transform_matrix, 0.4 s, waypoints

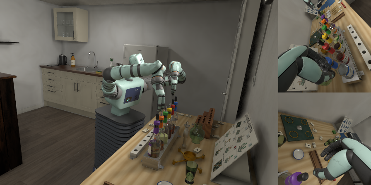R 640 -385 1160, 0 -1 -100, 70 -71 1, 31, tips 13 17 104, 18 61 105, 3 61 105. L 461 59 1131, -1 1 -100, -62 78 2, 8, tips 13 -27 104, 17 -47 106, 4 -49 105. Base. Camera 1090 -1103 1448, -61 75 -25, 76 64 6
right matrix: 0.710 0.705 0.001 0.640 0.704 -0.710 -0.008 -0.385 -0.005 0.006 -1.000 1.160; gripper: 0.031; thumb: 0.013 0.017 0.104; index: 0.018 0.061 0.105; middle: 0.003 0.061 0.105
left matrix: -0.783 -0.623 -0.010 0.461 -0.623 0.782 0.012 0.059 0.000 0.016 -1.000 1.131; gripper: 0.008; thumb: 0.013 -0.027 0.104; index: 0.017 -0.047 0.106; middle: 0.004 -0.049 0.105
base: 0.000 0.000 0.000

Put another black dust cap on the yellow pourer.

right matrix: 0.710 0.705 0.001 0.640 0.705 -0.710 -0.008 -0.386 -0.005 0.007 -1.000 1.160; gripper: 0.032
left matrix: -0.783 -0.622 -0.001 0.497 -0.622 0.783 0.001 -0.031 0.000 0.001 -1.000 1.165; gripper: 0.000; thumb: 0.013 -0.038 0.101; index: 0.017 -0.040 0.103; middle: 0.004 -0.044 0.103
